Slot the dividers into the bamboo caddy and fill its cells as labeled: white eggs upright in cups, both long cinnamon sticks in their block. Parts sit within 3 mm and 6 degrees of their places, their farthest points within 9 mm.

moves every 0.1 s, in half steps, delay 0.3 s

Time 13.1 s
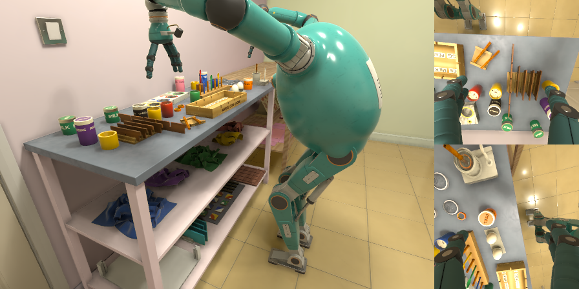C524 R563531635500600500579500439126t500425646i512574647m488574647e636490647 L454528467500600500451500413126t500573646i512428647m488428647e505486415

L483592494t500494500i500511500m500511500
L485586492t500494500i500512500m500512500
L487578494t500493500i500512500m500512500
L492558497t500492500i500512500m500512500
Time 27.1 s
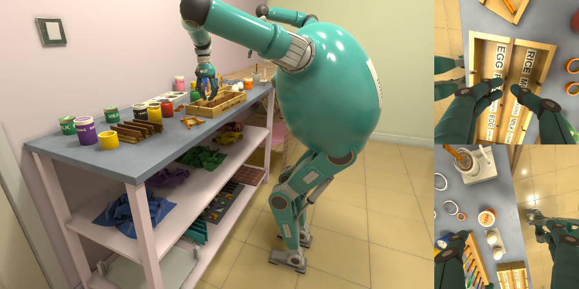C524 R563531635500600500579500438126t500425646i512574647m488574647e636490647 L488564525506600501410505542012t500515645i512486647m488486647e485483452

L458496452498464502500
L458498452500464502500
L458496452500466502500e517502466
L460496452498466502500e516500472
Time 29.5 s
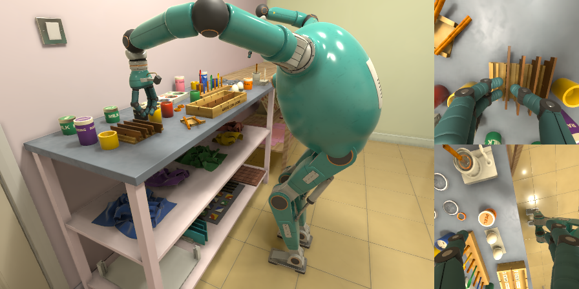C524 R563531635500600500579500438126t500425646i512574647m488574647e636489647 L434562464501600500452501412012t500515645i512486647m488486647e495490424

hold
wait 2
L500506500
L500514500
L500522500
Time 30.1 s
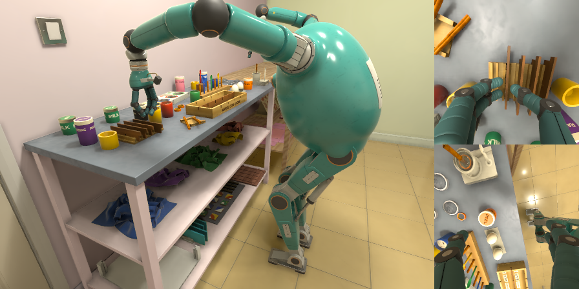C524 R563531635500600500579500438126t500425646i512574647m488574647e636489647 L434562464500600500452500412012t500515645i512486647m488486647e496490424

L500526500
L500526500
L500522500
L500514500
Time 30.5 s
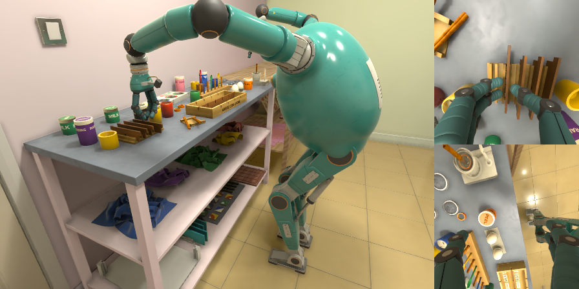C524 R563531635500600500579500438126t500425646i512574647m488574647e636489647 L434565464500600500452500412012t500515645i512486647m488486647e495490424

L500508500
L500504500
hold
hold
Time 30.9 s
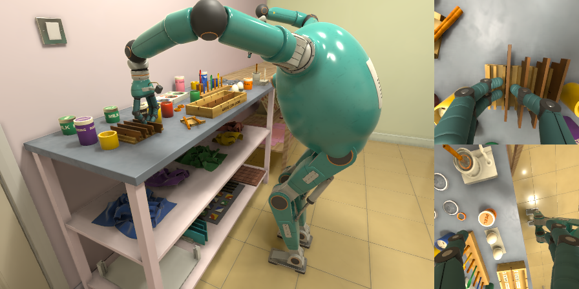C524 R563531635500600500579500438126t500425646i512574647m488574647e636489647 L434569464500600500452500412012t500515645i512486647m488486647e495492425

hold
Lt500495500i500505500m500505500
hold
Lt500495500i500505500m500505500
Lt500495500i500506500m500505500
Lt500500501i500506500m500505500
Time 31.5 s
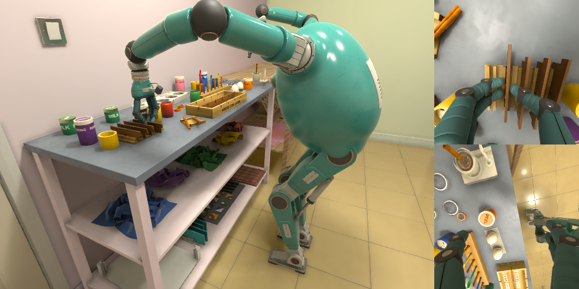C524 R563531635500600500579500438126t500425646i512574647m488574647e636489647 L434570464500600500452500412010t500514645i512486647m488487647e494492425

Lt500496498i500503498m500503498
Lt500488493i500508495m500508495
Lt500480489i500513493m500513493
Lt500479489i500515493m500515493
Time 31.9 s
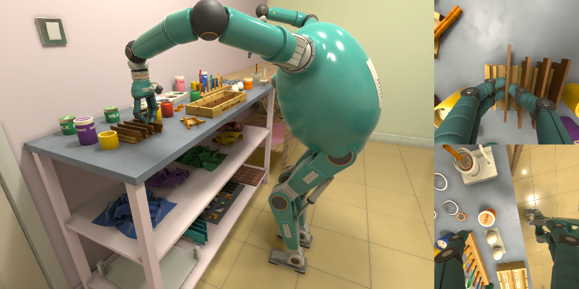C524 R563531635500600500579500438126t500425646i512574647m488574647e636489647 L434570464500600500452500412002t500511647i512492648m488492647e494492425

Lt500481490
Li500516493
hold
hold
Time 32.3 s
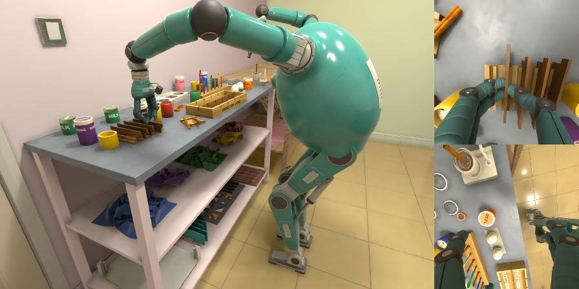C524 R563531635500600500579500438126t500425646i512574647m488574647e636489647 L434570464500600500452500412000t500508645i512492646m488492646e494492425

L500482500
L502464502
L507452507
L516448516
L530452532502500500500
L544462548502502500500
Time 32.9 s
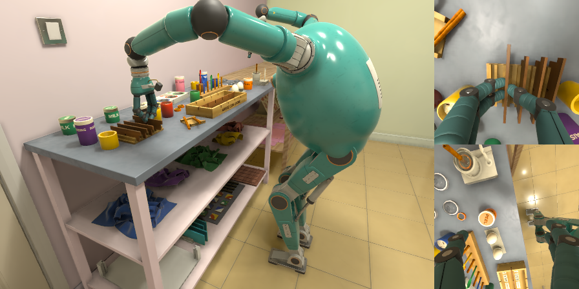C524 R563531635500600500579500438126t500425646i512574647m488574647e636489647 L434567464500600500452500412000t500508645i512492646m488492646e495491424

L559470560504502502500
L568478569504502502500
L571486574504502501500e503486504
L573494574504502501500e498484512
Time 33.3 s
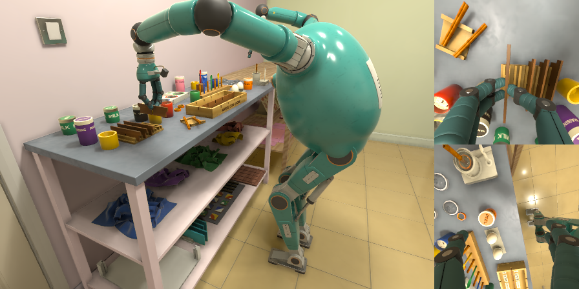C524 R563531635500600500579500438126t500425646i512574647m488574647e636489647 L441556471499600501452501412000t500508645i512492646m488492646e497489422

L573496576504502501500e494486515
L573498576506504501500e489486521
L573500574506504501500e486486528
L573500574e483484534
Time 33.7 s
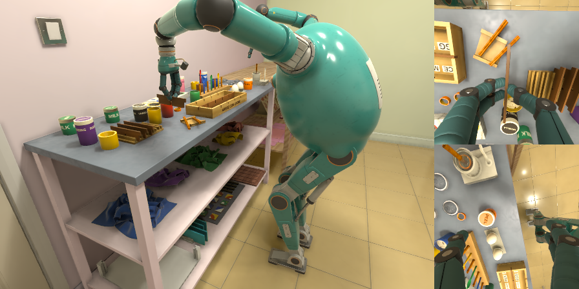C524 R563531635500600500579500438126t500425646i512574647m488574647e636490647 L454553484498600503451502413000t500508645i512492646m488492646e498486423

L573502576504502502500e482478544
L571502576506502503500e483472550
L566506569504502501500e481478552
L557512558504502501500e483484554
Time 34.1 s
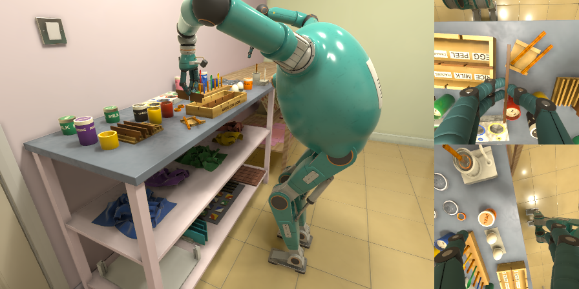C524 R563531635500600500579500438126t500425646i512574647m488574647e636490647 L472552503496600507449504414000t500508645i512492646m488492646e495483429

L537518539e487492539
L520518521
L507514507
hold
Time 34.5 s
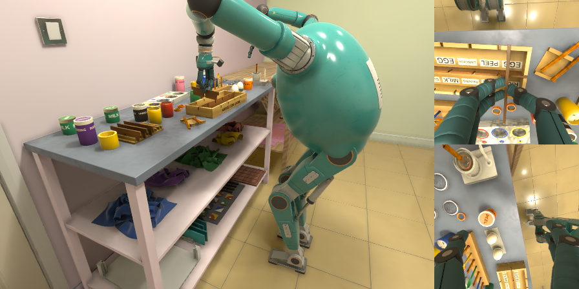C524 R563531635500600500579500438126t500425646i512574647m488574647e636490647 L487554518494599509447505415000t500508645i512492646m488492646e492478441

hold
hold
hold
hold
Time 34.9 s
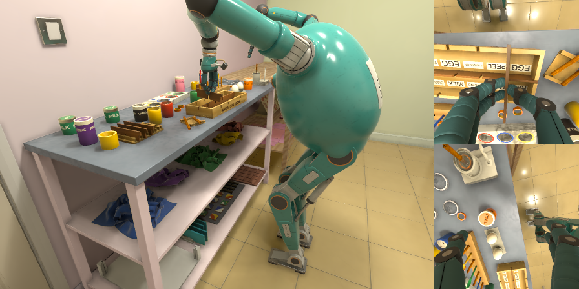C524 R563531635500600500579500438126t500425646i512574647m488574647e636490647 L489556521494599510447506415000t500508645i512492646m488492646e490478444

hold
L496508503
L491516505502498502500
L494520503503498506500
L498520502503500506500
L502520500505500507500
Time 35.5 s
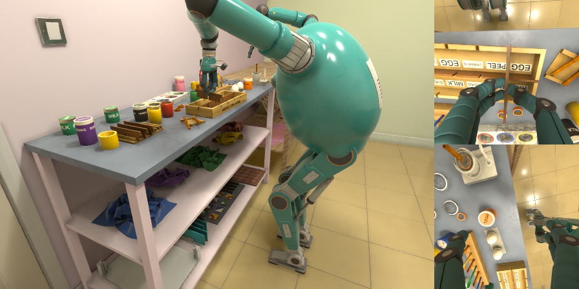C524 R563531635500600500579500438126t500425646i512574647m488574647e636490647 L489557521495599510447506415000t500508645i512492646m488492646e490478444

L502518498505500507500
L502512498503500504500
L502508498
L502506498498500500500
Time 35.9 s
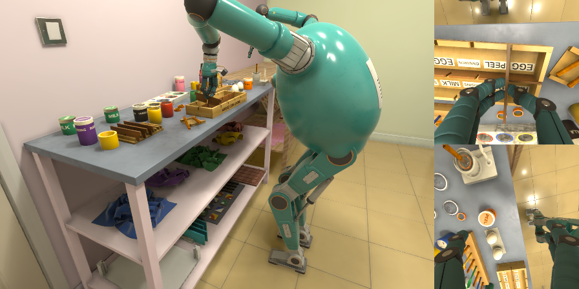C524 R563531635500600500579500438126t500425646i512574647m488574647e636490647 L488562522489599513448506415000t500508645i512492646m488492646e489479444

L502506498497500496500
L500506500493500491500
L498508500492500487500
L496510503490500485500i500516491
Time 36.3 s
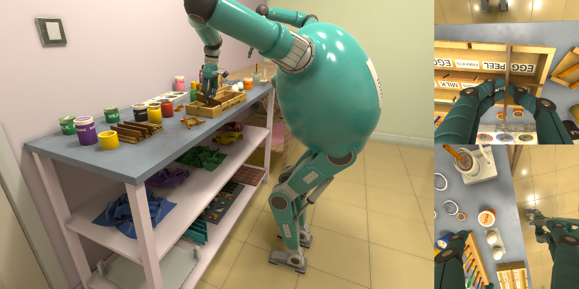C524 R563531635500600500579500438126t500425646i512574647m488574647e636490647 L488563522488598514447505415000t500508645i512492646m488492646e489480444

L494510503490500483500
L494510503494500487500
L496510501497500494500
L500506502498500498500
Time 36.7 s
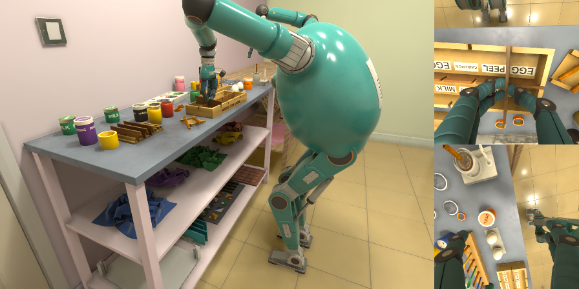C524 R563531635500600500579500438126t500425646i512574647m488574647e636490647 L488565522498600507448505415000t500508645i512492646m488492646e487481447

hold
hold
hold
hold
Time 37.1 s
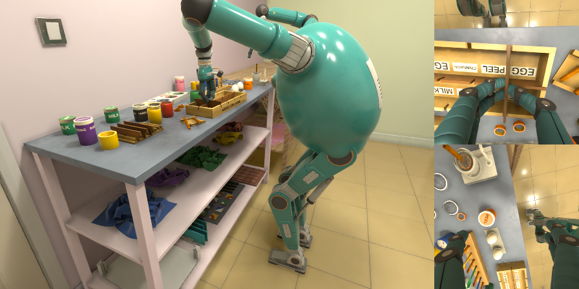C524 R563531635500600500579500438126t500425646i512574647m488574647e636490647 L487566522503600505448506415000t500508645i512492646m488492646e486482450

Lt500491496i500508497m500508497
Lt500499500i500501500m500501500
Lt500502500i500499500m500499500
Lt500503500i500498500m500498500
Lt500504499i500497499m500497499
Lt500503500
Lt500503501
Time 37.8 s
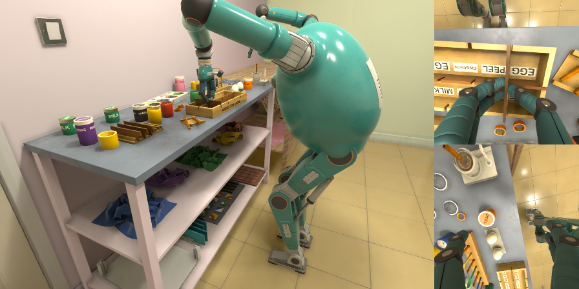C524 R563531635500600500579500438126t500425646i512574647m488574647e636490647 L487566522503600505448505415002t500509645i512490647m488490647e486482450

Lt500503501
L498496500
L498486500t500504501
L498476500498500502500t500502501m500499501
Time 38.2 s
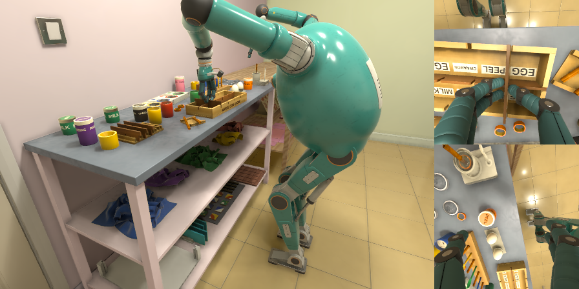C524 R563531635500600500579500438126t500425646i512574647m488574647e636490647 L488566522503600505448506415006t500511644i512488646m488488646e486482450

L498474498494500503500i500499501
L497482494491500505500m500499501e505482509
L492488487491500505500i500499501m500499500
L490500487t500501500i500499500
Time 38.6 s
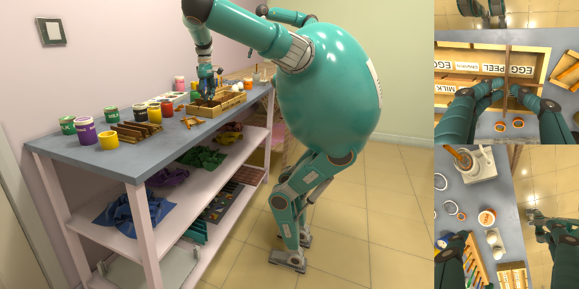C524 R563531635500600500579500438126t500425646i512574647m488574647e636490647 L487563522502600503448504415010t500515645i512488646m488487646e487481450

L495516491
L498522498
L502522502
L503522504
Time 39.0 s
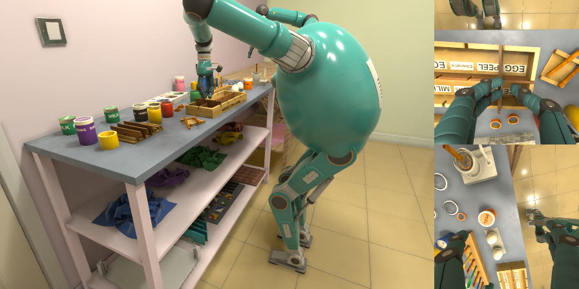C524 R563531635500600500579500438126t500425646i512574647m488574647e636489647 L486562520500600499448499415012t500515645i512486647m488486647e487479450

L501522504
L502516502i500498501
L500510500
Li500497502m500498502
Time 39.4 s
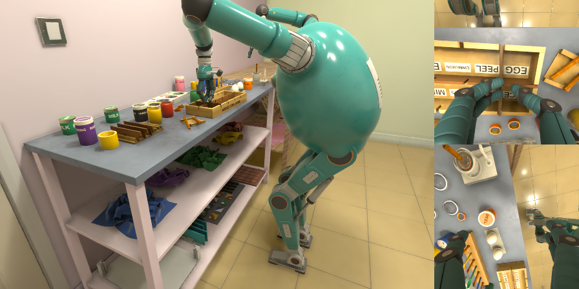C524 R563531635500600500579500438126t500425646i512574647m488574647e636489647 L486566520500600499448499415011t500516645i512488645m488487646e486480451

Lm500497502
Lt500500501i500496502
L500502500
L498488498m500496502
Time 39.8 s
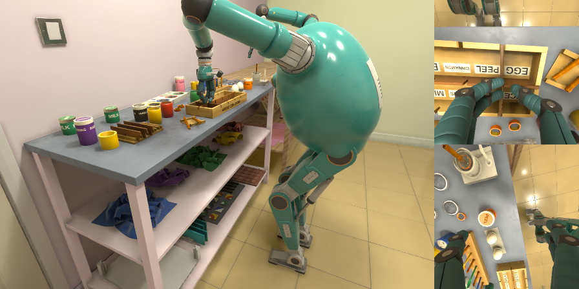C524 R564531635500600500579500438126t500425646i512574647m488574647e636489647 L486566520499600499448499415011t500516645i512487646m488487646e486481452

L491480491i500496501
L477478477i500499500m500499500
L461482459i500501499m500501499
L445488442i500502499
L434492431500498500500e519512444
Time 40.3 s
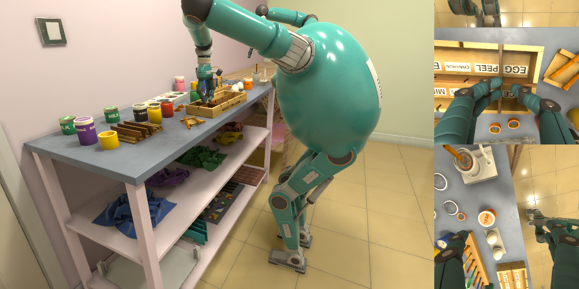C524 R563531635500600500579500438126t500425646i512574647m488574647e636489647 L485564519500600499448499415014t500516646i512484647m488484648e487480450

L431492429e521510446
L431492429e520512452
L429496426500498500500
L429496428
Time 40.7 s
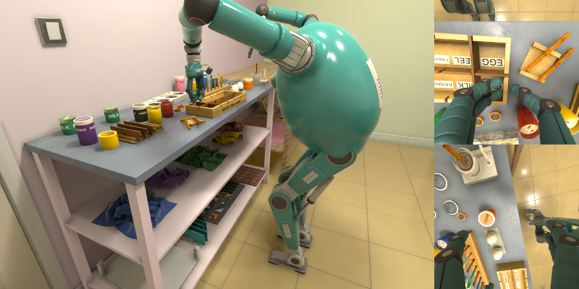C524 R563531635500600500579500438126t500425646i512574647m488574647e636489647 L476561510500600499448499414013t500516646i512485647m488485647e490482439

L431496429
L431496427500498502500
L431496429500496502500
L431498429
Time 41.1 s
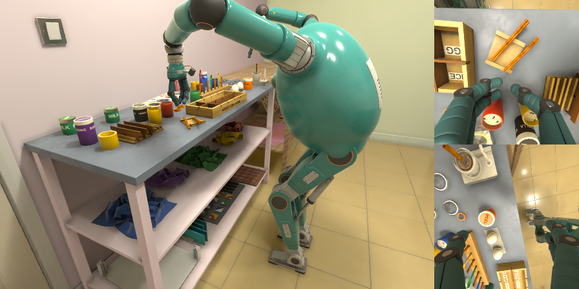C524 R563531635500600500579500438126t500425646i512574647m488574647e636490647 L458560492500600500450500414013t500516646i512485646m488485647e494486429

L431500429500498500500
L432504431e493500509
L436506435e490502513
L450508449
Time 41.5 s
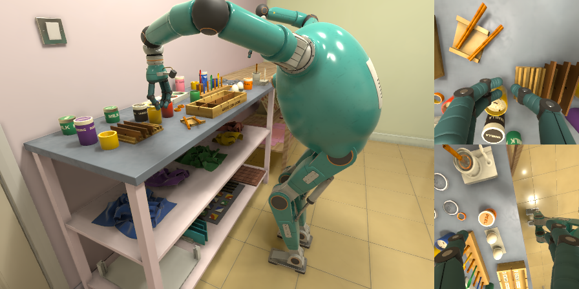C524 R563531635500600500579500438126t500425646i512574647m488574647e636490647 L443559476500600500451500413013t500516646i512485646m488485647e496489425

L468514466498498500500
L482510482
L493506493
hold
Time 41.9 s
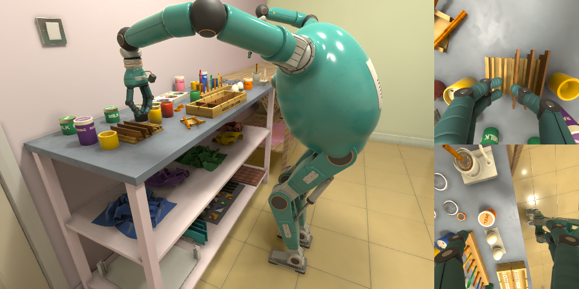C524 R563531635500600500579500438126t500425646i512574647m488574647e636490647 L429560462500600500452501412013t500516646i512485646m488485647e494490427

hold
hold
hold
hold
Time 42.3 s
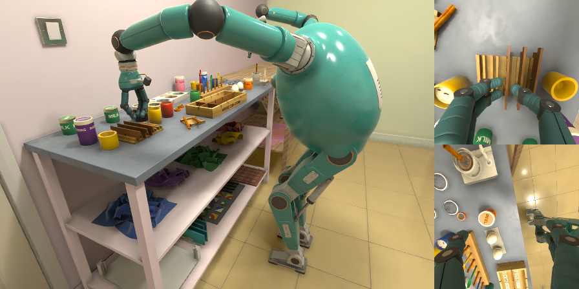C524 R563531635500600500579500438126t500425646i512574647m488574647e636490647 L427562459501600500452500412013t500516646i512485646m488485647e493491428

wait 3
L500506500
L500514500
L500522500
L500526500
L500526500
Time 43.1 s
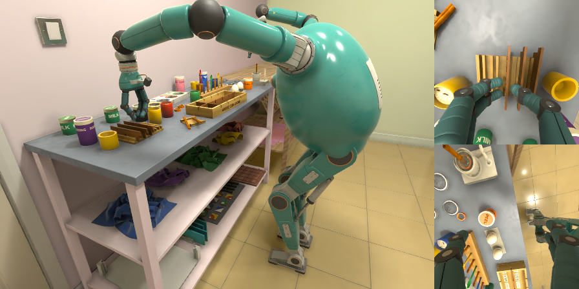C524 R563531635500600500579500438126t500425646i512574647m488574647e636490647 L427563459500600500452500412013t500516646i512485646m488485647e493491428

L500522500502500502500
L500516498
L500508498500500500500
hold
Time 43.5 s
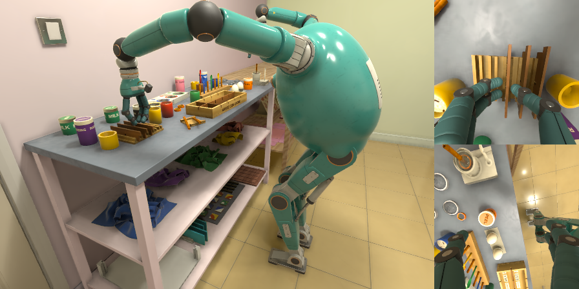C524 R563531635500600500579500438126t500425646i512574647m488574647e636490647 L427568460500600500452500412013t500516646i512485646m488485647e492492428

hold
L500500500
hold
Lt500495500i500504500m500504500
Lt500494500i500505500m500505500
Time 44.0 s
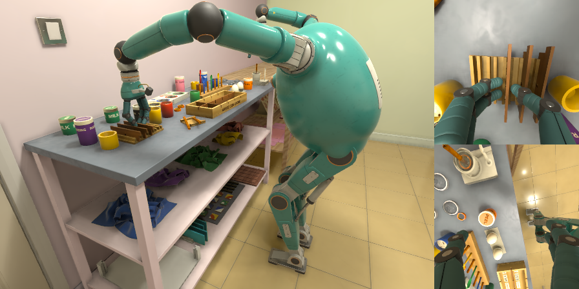C524 R563531635500600500579500438126t500425646i512574647m488574647e636490647 L427570459500600500452500412013t500516646i512485646m488485647e492493428

Lt500494499m500505500
Lt500494500i500505500m500506500
Lt500495500i500505500m500506500
Lt500499499i500501499m500501499
Lt500491495i500506497m500507496
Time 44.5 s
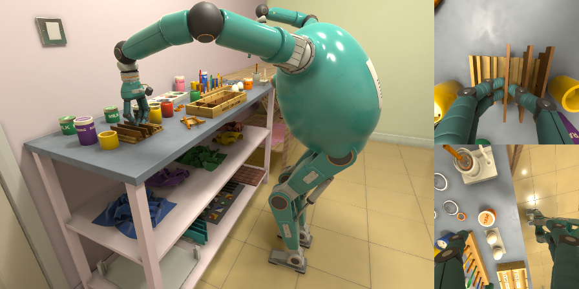C524 R563531635500600500579500438126t500425646i512574647m488574647e636490647 L427570459500600500452500412004t500510646i512489647m488490647e492493428

Lt500483490i500511494m500512493
Lt500479488i500516493m500516492
L500498500i500515493
L500482500
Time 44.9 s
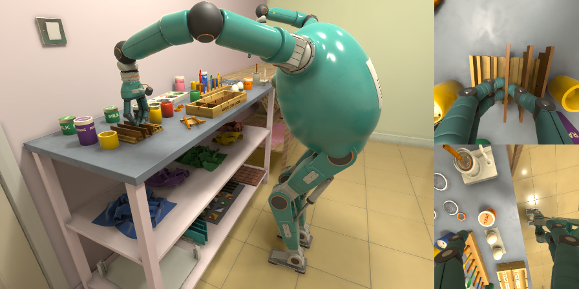C524 R563531635500600500579500438126t500425646i512574647m488574647e636490647 L427570459500600500452500412001t500509645i512491646m488491646e492493428

L502464502
L509452511
L519448523
L533450541500502498500
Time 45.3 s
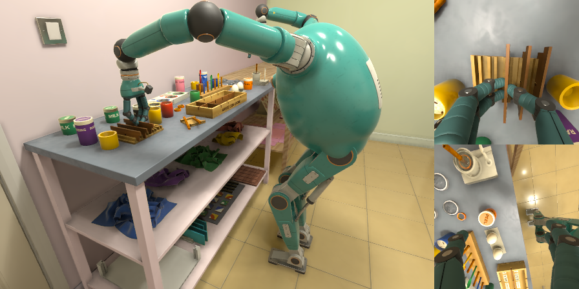C524 R563531635500600500579500438126t500425646i512574647m488574647e636490647 L427567459500600500452500412000t500508645i512491646m488492646e492493428

L547458557501502496500e508478501
L556468568
L563476577501500496500
L566482579499502496500
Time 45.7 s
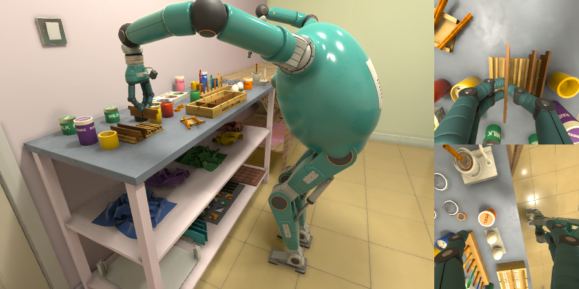C524 R563531635500600500579500438126t500425646i512574647m488574647e636490647 L433556466501600500452500412000t500508645i512491646m488492646e494490426

L566486579499502496500
L566490579501502496500
L566494579502502496500e490480529
L566494579502502496500
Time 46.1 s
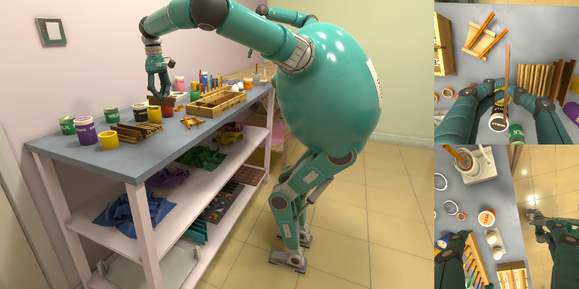C524 R563531635500600500579500438126t500425646i512574647m488574647e636490647 L447551483503600499451501413000t500508645i512491646m488492646e495486428

L566494579501500496500
L568496581501500494500
L566494581501502496500
L568496579501502496500e488476559
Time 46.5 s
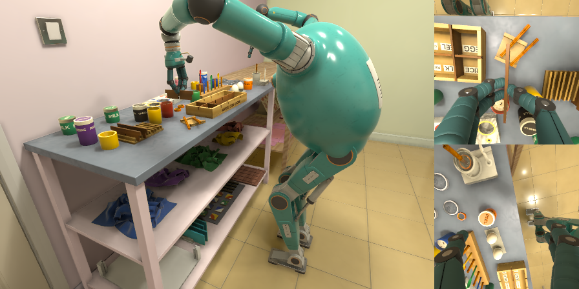C524 R563531635500600500579500438126t500425646i512574647m488574647e636489647 L462550500505600500450502414000t500508645i512491646m488492646e493482434

L568500579501502496500
L566504579501502496500
L564508579501502496500
L558518570
